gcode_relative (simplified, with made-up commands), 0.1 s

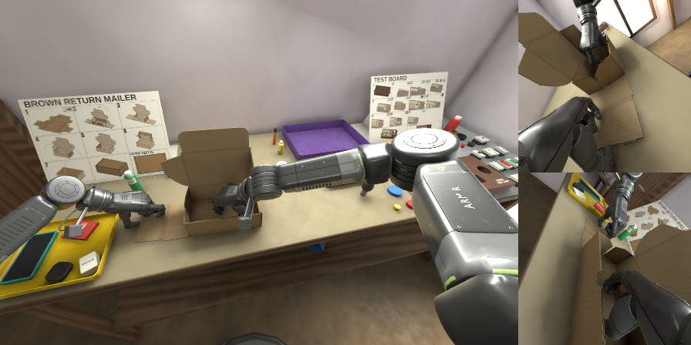R 485 -27 18, 15 -6 -99, 51 86 3, 49, tips 14 19 123, 23 83 125, 6 83 125, -10 40 65, -21 39 58. L 523 227 0, 5 -9 -99, -20 98 -10, 32, tips 15 -15 107, 16 -79 108, 6 -44 74, -10 -40 66, -21 -39 60. Base. Camera 112 -18 541, 70 -18 -69, -23 -97 2

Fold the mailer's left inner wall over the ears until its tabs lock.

T1 G91 G1 X0.0 Y0.0 Z0.0 A0.0 B0.0 C0.0 S57.5
T2 G91 G1 X0.4 Y3.5 Z1.2
